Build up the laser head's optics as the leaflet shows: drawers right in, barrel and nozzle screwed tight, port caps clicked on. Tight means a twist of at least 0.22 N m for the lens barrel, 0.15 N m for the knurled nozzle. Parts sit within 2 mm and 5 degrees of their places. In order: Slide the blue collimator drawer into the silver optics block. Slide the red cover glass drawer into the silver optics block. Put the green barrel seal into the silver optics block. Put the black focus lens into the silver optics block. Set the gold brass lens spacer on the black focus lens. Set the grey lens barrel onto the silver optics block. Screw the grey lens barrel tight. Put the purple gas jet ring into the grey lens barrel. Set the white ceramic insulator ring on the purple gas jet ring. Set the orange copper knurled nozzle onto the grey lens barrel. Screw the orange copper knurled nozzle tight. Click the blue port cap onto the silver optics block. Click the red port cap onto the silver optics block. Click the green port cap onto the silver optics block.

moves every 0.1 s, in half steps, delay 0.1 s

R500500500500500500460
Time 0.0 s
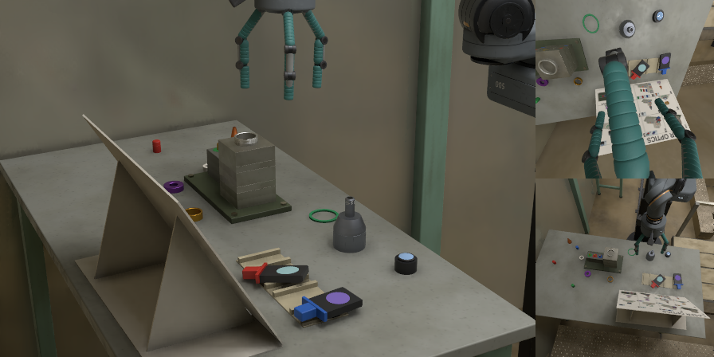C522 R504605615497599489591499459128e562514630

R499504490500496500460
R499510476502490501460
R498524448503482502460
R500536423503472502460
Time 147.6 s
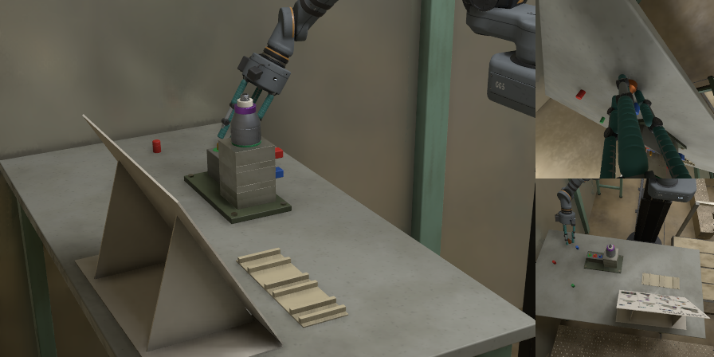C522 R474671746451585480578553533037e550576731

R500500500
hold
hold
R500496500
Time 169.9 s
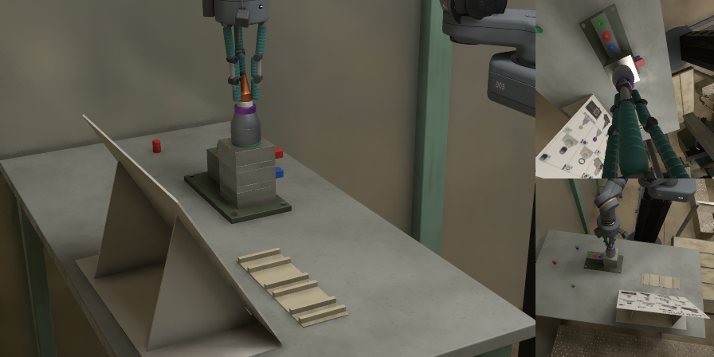C522 R485619662500600500577500563025e541528667

R498502499502608501500
R498502499500608500500
R498502499500608500500
R498502499501608498500
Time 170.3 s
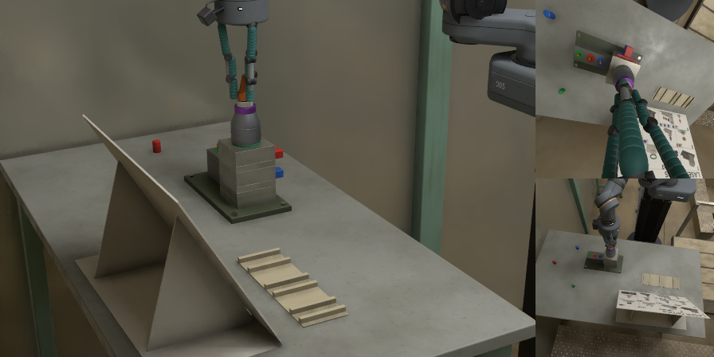C522 R485619662500600500599500487025e541528667

R498502499501608498500
R498502499501608498500
R498502499501606498500
R498502499501606498500e499500497
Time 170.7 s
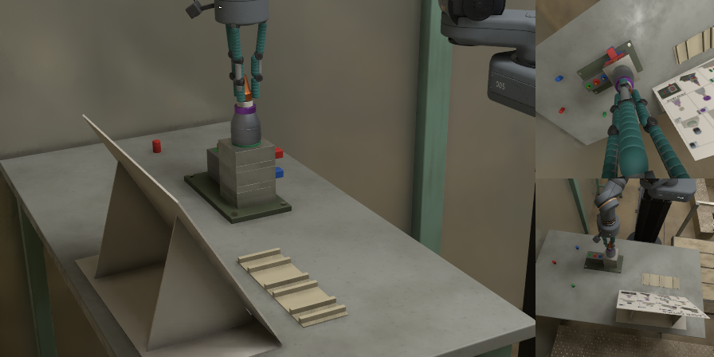C522 R485619662500600499565500424025e541527666

R498502499501578498500
R498502499501534498500
hold
hold
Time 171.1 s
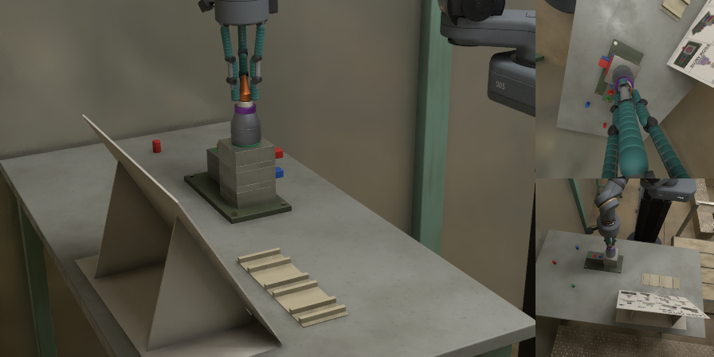C522 R485619662500600500505500400025e541527665

R498500499500498500512
hold
hold
hold
hold
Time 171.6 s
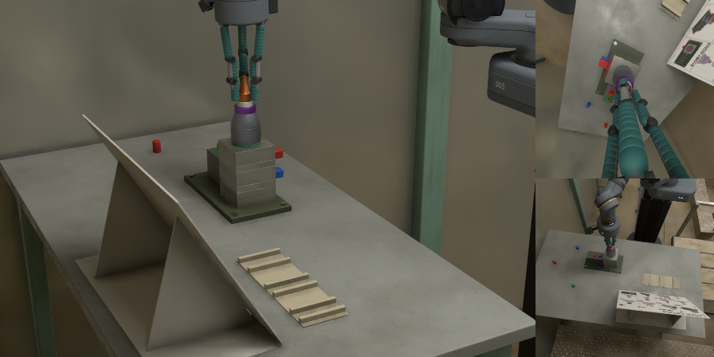C522 R485619662500600500505500400025e541527665

hold
hold
hold
R500500500500490500500
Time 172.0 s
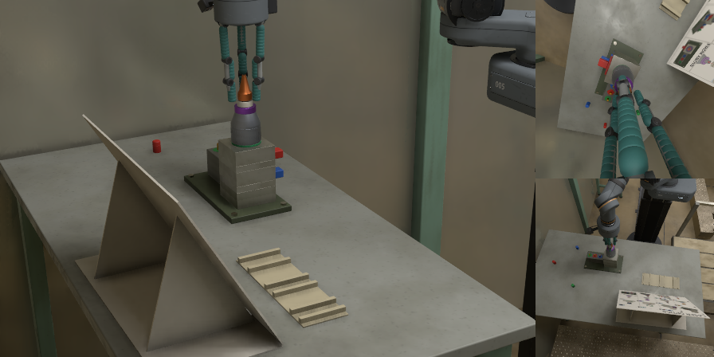C522 R485619662500600500505500400037e541527665

R500502500500450500500
R500502500500410500500
R502500501500394500500
R501498503500392500500
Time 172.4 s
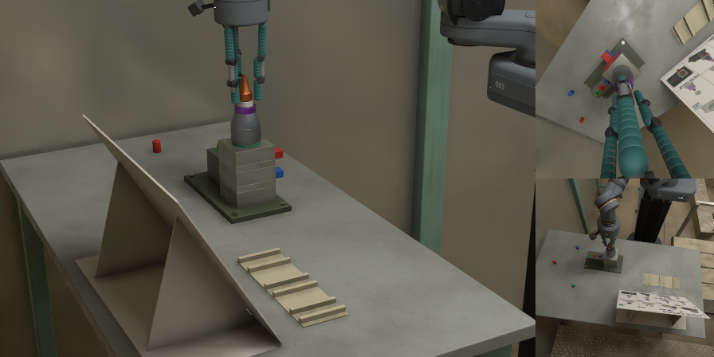C522 R485619662500600500549500413037e541527665

R500500500500390500500
R500500500498390499500
R500500500498392499500e502508511
R500500500497392501500
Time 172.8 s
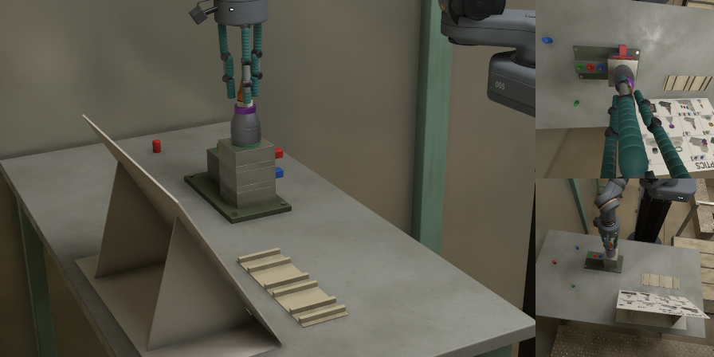C522 R485619662500600500598500479037e541527666

R500500500497392501500
R500500500500392500500
R499500497500392500500
R500500500498392499500
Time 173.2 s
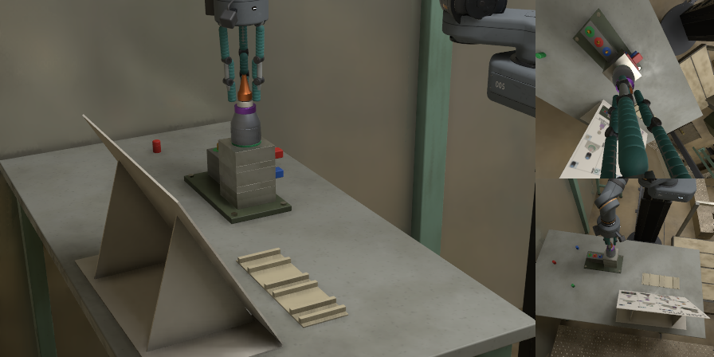C522 R485619662500600500587500549037e541528667

R501500503498392499500
R499500502500392500500
R498500499499392502500
R501500498498392499500
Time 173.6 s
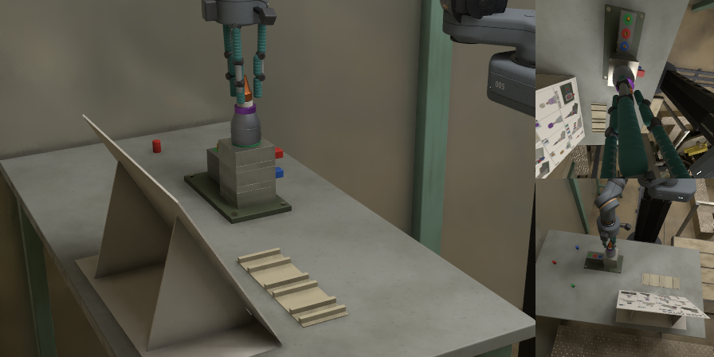C522 R485619662500600500523500597037e541529668

R502500501498392499500
R500502500500392500500e501508506
R500502500500392500500
R500500500500390500500
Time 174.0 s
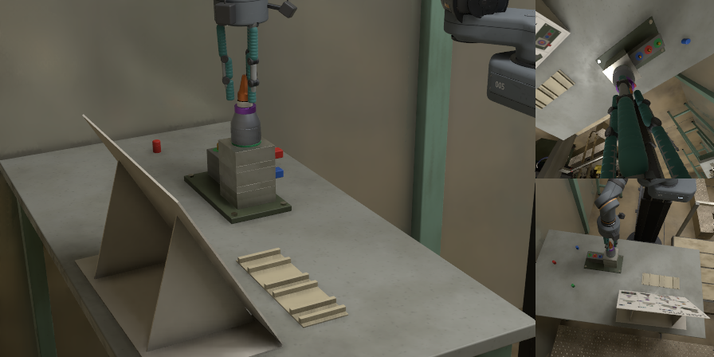C522 R485619662500600500435500576037e542530669

R500498500500392500500
R500500500498390499500
R500500500498392499500
R500500500500392500500
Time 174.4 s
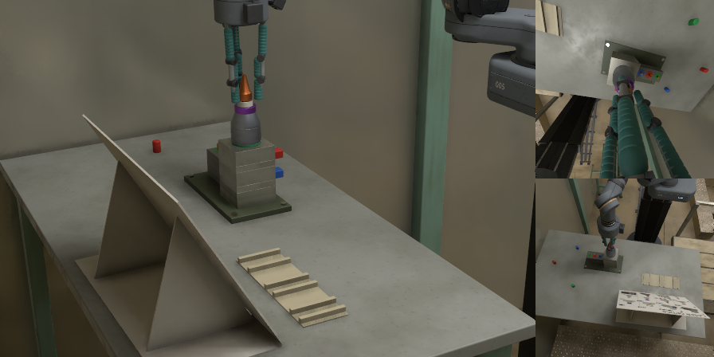C522 R485619662500600500401500513037e542530669

R500500500500392500500
R500500500500392500500
R500500500500392500500
R500500500500404500500e504506505
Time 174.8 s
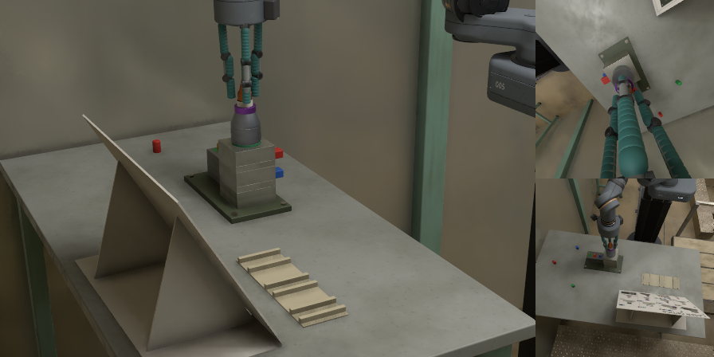C522 R485619662500600500431500428037e542530669

R500500500500444500500
hold
R500500500498498499500
hold
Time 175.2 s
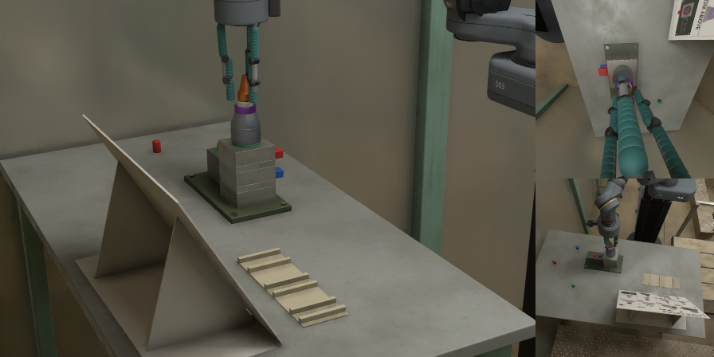C522 R485619662500600500460500408037e542531669

hold
R500500500500504500463
R500500500502508501500
R498500499502508501500
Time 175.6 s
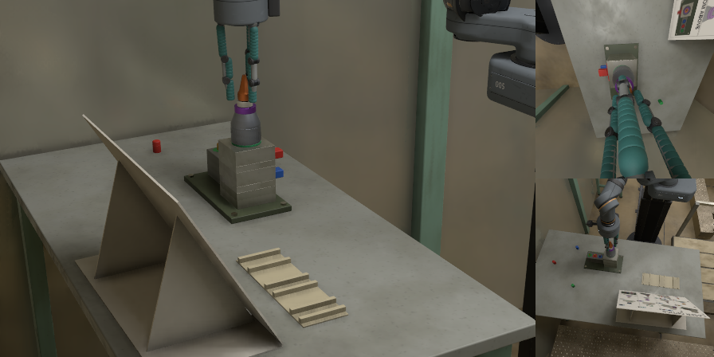C522 R485619662501600500459500409037e542531670

R500500500500514500500
R500500500500550500500
R498500499500588500500
R498500499500604500500
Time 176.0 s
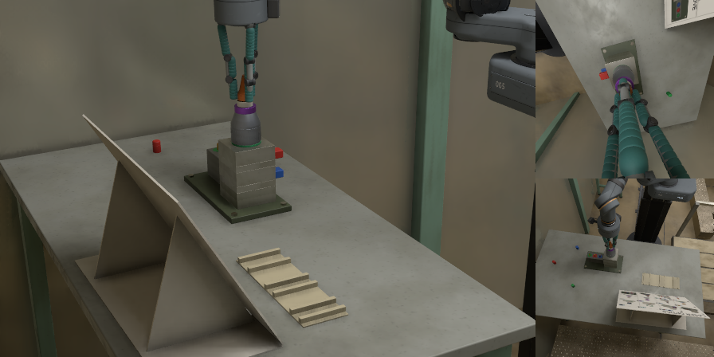C522 R485619662500600500442500418025e542531669

R498500499500608500500
R498500499500608500500
R498500499502606501500
R498500499502606501500
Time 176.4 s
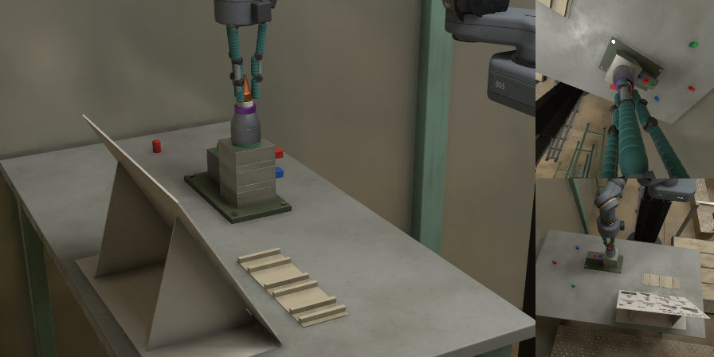C522 R485619662500600500400500496025e542530669

R498500499500608500500e499504502
R498500499500608500500
R498500499500608500500
R498500499501606498500
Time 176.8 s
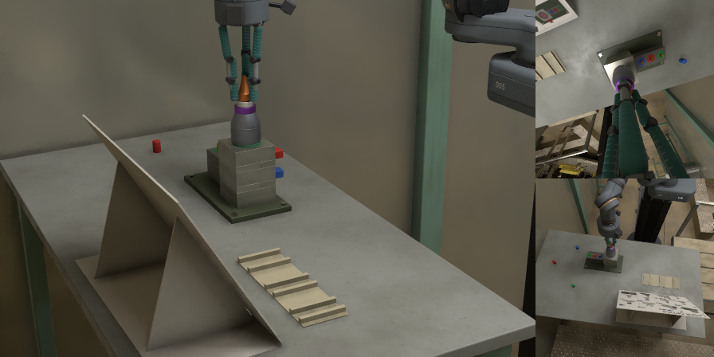C522 R485619662500600500429500571025e542530669

R498500499501608498500
R498500499500606500500
R498500499502606501500
R498500499502608501500e500500500
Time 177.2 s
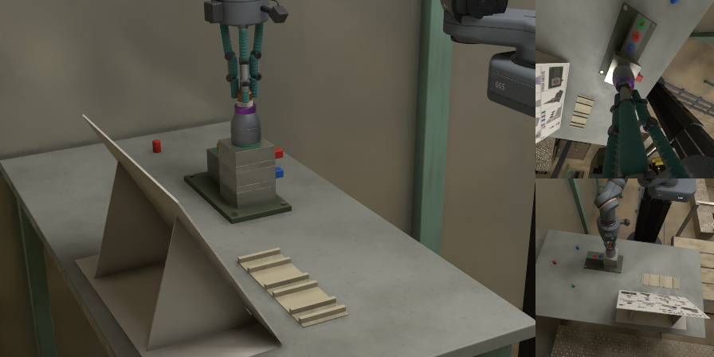C522 R485619662500600500504500600025e542529668

R498500499500608500500
R498500499500608500500
R498500499500608500500
R498500499500608500500
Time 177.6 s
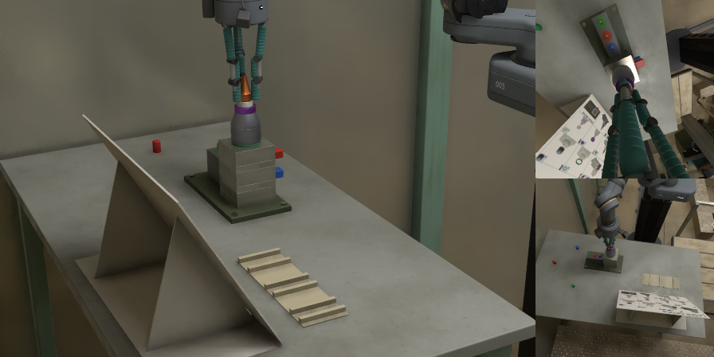C522 R485619662500600500569500573025e541529668

R498500499500608500500
R498500499501608498500
R498500499501608498500
R498500499503606499500e499500497
